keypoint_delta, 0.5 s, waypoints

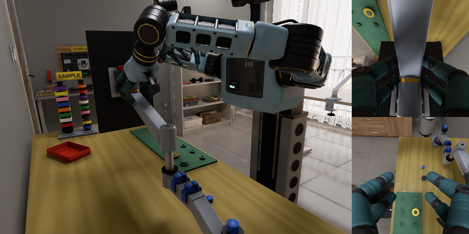R 47 22 753, 35 76 -55, -85 0 -53, 48, tips 19 -32 131, 19 32 131, -19 32 131, -19 -32 131. L -118 116 652, -32 76 56, -87 0 -50, 25, tips 19 20 129, 19 -21 130, -19 -22 130, -19 21 130. Base. Camera 1180, -1 27 96, 100 4 0

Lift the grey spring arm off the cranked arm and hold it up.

R502499500504501503496501499t500500499i500500500m500500500r500500500 L506453491509500505483500492t500472486i500542473m500543472r500457472 B500500500
